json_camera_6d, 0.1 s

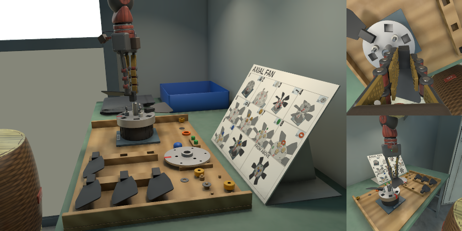R -147 -91 1001, 6 97 25, -28 26 -93, 19. Base. Camera 387, -3 -96 -28
{"arm": {"position": [-0.147, -0.091, 1.001], "rotation": [0.959, 0.015, -0.281, -0.275, 0.261, -0.925], "gripper": 0.019}, "base": [0.000, 0.000, 0.000]}

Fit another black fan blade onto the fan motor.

{"arm": {"position": [-0.146, -0.101, 1.037], "rotation": [0.782, 0.127, -0.610, -0.622, 0.225, -0.750], "gripper": 0.012}, "base": [0.000, 0.000, 0.000]}
